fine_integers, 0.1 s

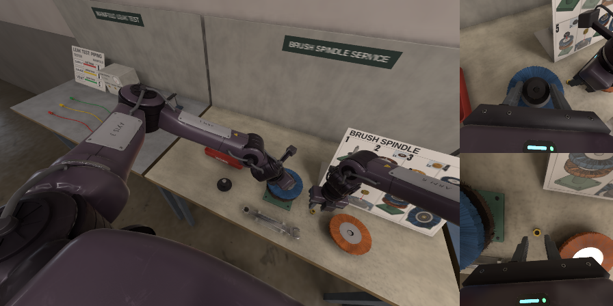R 519 -147 56, 3 1 -100, 23 -97 0, 33. L 542 -1 140, 55 -36 -76, -55 -84 0, 56. Base. Camera 128 34 706, 57 29 -77, 45 -89 0
51939,-14700,5596,-31188,-3593,-554,3277,54156,-145,14008,26560,-7903,9854,5649,0,0,0

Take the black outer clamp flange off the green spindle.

51176,-14334,6990,-31247,-2181,-1899,2421,54191,940,15853,26548,-7898,9889,4500,-9,4,1
